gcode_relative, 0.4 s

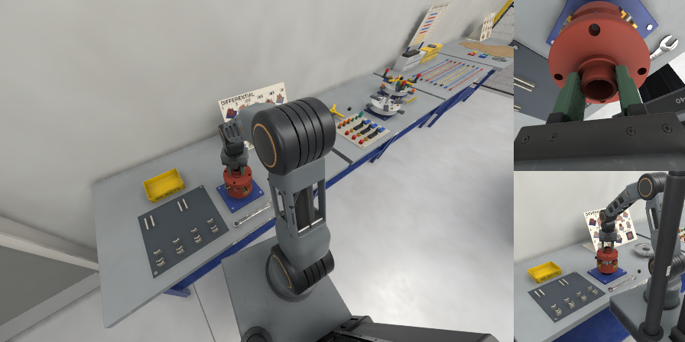R 461 37 1022, 0 0 -100, -46 -89 0, 40. Base. Camera 11 137 1564, 58 -25 -77, -39 -92 0

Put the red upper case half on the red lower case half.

G91 G1 X-0.3 Y0.3 Z-9.6 A0.0 B0.0 C0.0 S0.0
